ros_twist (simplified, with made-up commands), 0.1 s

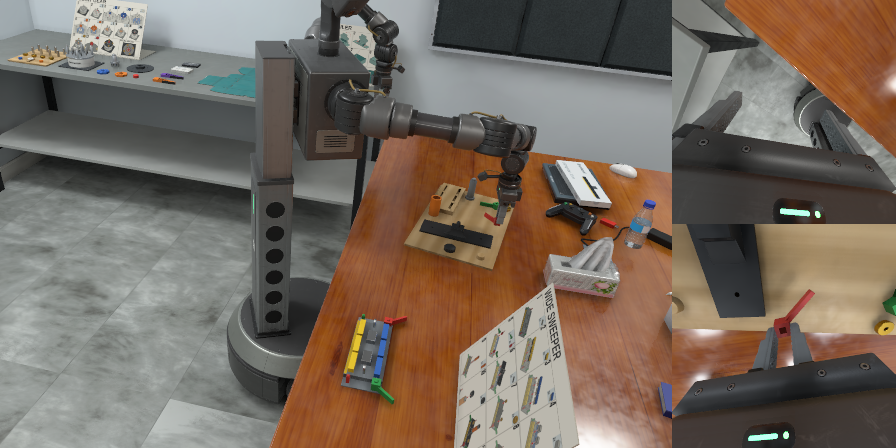R 595 -270 66, 0 0 -100, 38 93 0, 19. L 401 477 191, 0 0 -100, 0 -100 0, 110. Base. Camera -354 -1651 975, 23 82 -53, 97 -23 7

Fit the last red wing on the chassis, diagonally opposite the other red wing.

right_twist: {linear: {x: -0.169, y: -0.160, z: 0.038}, angular: {x: 0.02, y: -0.01, z: 0.53}}
right_gripper: {position: 0.000}
left_twist: {linear: {x: 0.000, y: 0.000, z: 0.000}, angular: {x: 0.00, y: 0.00, z: 0.00}}
left_gripper: {position: 0.110}
cmd_vel: {linear: {x: 0.000, y: 0.000}, angular: {z: 0.00}}
